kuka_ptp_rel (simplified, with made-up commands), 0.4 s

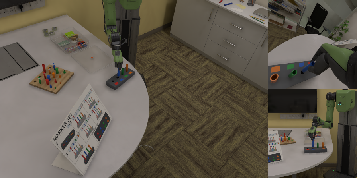R joints 7 -3 110 -81 -5, 512 -134 134, 0 0 -100, 100 7 0, 5, tips 15 32 124, 16 58 125, 7 45 62, -10 43 56. Torso joints 764. Base. Camera 1829 -356 1247, -69 18 -70, 18 98 8

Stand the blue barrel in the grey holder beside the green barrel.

PTP_REL {A1 -0.90, A2 0.63, A3 -1.13, A4 2.06, A5 1.07}
GRIP(0.0)
